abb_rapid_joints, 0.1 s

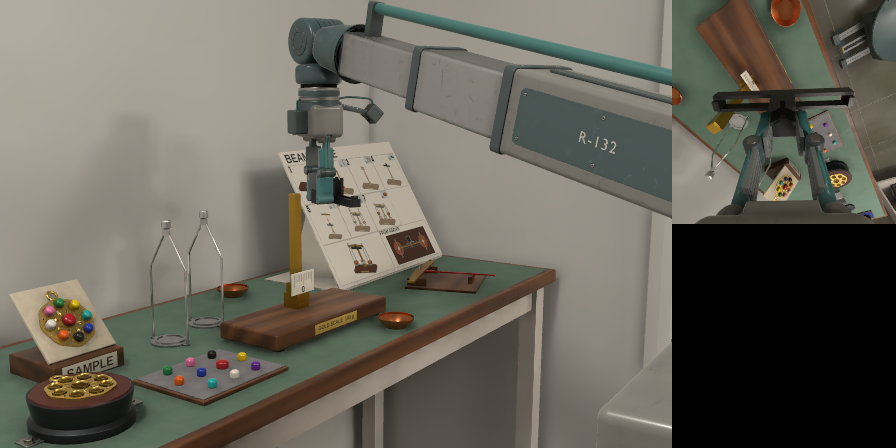R joints 19 103 140 144 0 -103 99, 736 -236 231, 0 0 -100, -89 46 0, 23. Torso joints 626. Base. Camera -23 765 385, 58 -80 -16, -81 -59 0
MoveAbsJ [19.0,102.6,140.1,143.9,-0.1,-102.7,98.6], vmax, fine, tool0;
g_MoveTo 23.4;
Set_torso [626.5];
Set_base [0.0,0.0,0.0];

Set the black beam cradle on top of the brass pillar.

MoveAbsJ [19.1,103.2,148.0,151.7,-0.1,-103.4,111.3], vmax, fine, tool0;
g_MoveTo 0.0;
Set_base [-0.1,0.0,0.0];
